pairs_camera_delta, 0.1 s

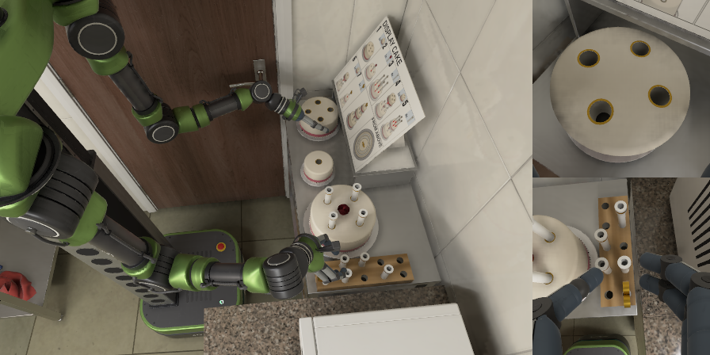R 180 215 962, 68 33 66, 9 85 -51, 35, tips 0 -26 145, 12 26 147, -12 25 146. L 173 -236 1382, 72 -1 69, 47 74 -48, 126, tips 0 93 134, 12 -92 135, -12 -92 135. Base. Camera 1164, -8 -51 -86

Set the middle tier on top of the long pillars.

R: position x=+0 y=+0 z=+0 thumb thumb_x=+0 thumb_y=+0 thumb_z=+0 index index_x=+0 index_y=+0 index_z=+0 middle middle_x=+0 middle_y=+1 middle_z=+0 | L: position x=+18 y=-1 z=+18 thumb thumb_x=+0 thumb_y=+0 thumb_z=+0 index index_x=+0 index_y=+0 index_z=+0 middle middle_x=+0 middle_y=+0 middle_z=+0 | base forward=+0 left=+0 turn_left=+0.0
